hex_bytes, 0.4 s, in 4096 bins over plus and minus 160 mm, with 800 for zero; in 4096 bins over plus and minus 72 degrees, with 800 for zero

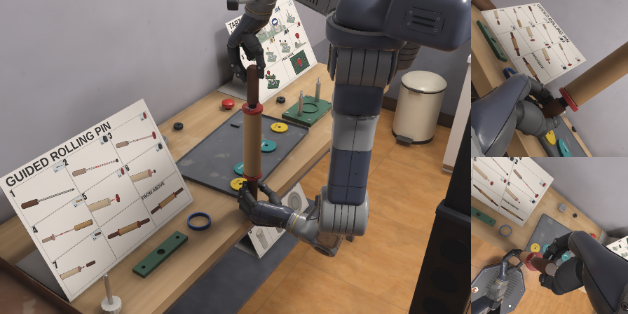R 40 524 1092, 32 92 -25, -72 40 57, 24, tips 15 28 124, 24 68 125, 6 67 125, -10 43 56, -22 42 51. L 43 839 1090, -39 -14 91, 91 11 41, 20, tips 15 -29 124, 21 -64 126, 5 -63 125, -12 -61 121, -28 -59 109. Base. Camera 904, 0 57 82, 100 0 0

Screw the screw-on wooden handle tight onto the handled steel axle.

804804804800799717B547DD72A82B81089481D7FE86F81A800800800800800800800800800800800800F3E800800800800800800800800800800800800800800800800800800
